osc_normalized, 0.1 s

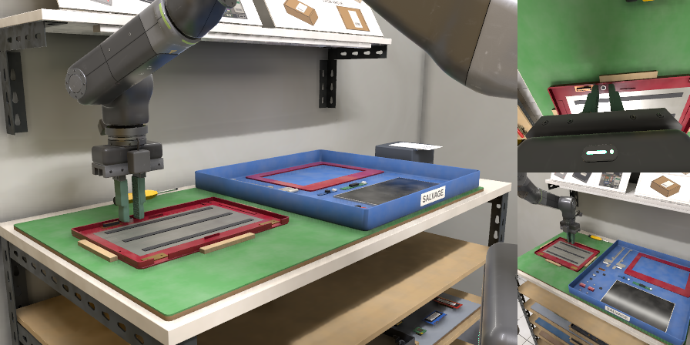R 734 -127 826, 0 0 -100, -35 -94 0, 18. Base. Camera 179 532 1064, 42 -89 -20, -91 -42 0

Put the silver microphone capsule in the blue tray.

[-0.002, 0.001, 0.000, 0.000, 0.000, 0.000, 1.00, 0.000, 0.000, 0.000]
